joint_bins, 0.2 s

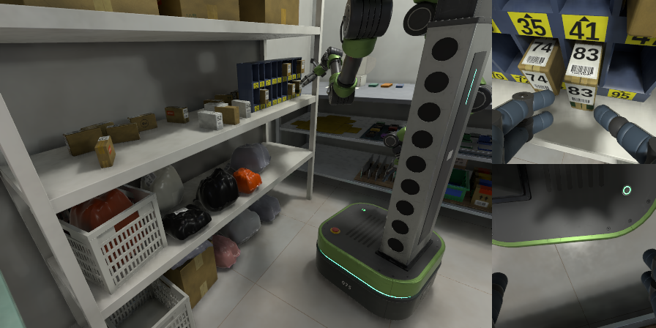R joints -5 -45 100 3 -95 4, 32 -219 445, 0 0 -100, 100 0 0, 126, tips 0 -75 146, 12 74 147, -12 74 147. L joints -46 38 85 -21 -73 135, 645 -169 913, 65 39 -65, 39 -91 -15, 38, tips 0 28 145, 12 -27 146, -12 -27 146. Torso joints 448. Base. Camera -399 1067 1114, 74 -53 -41, -61 -79 -6

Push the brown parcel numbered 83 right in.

128 128 128 128 128 128 255 128 128 128 128 128 128 128 128 128 131 126 135 129 122 126 77 128 128 128 128 128 128 128 128 128 128 128 128 128
